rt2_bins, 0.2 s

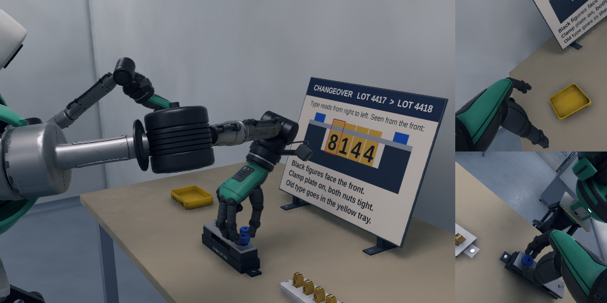R 498 -203 70, 2 0 -100, -100 -6 -2, 23, tips 15 27 124, 24 66 126, 6 65 125, -10 43 55, -22 42 50. L 541 251 158, 0 0 -100, -100 0 0, 96, tips 15 12 123, 23 -106 124, 6 -106 125, -10 -40 66, -21 -39 60. Base. Camera 12 -1055 511, 46 85 -27, 88 -48 -4

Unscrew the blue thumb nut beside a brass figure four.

0 128 128 128 129 129 43 184 128 125 128 128 130 128 128 130 128 128 128 128 128 128 128 128 128 128 128 128 128 0 128 128 128 128 128 128 128 128 128 128 128 128 128 128 128 128 128 128
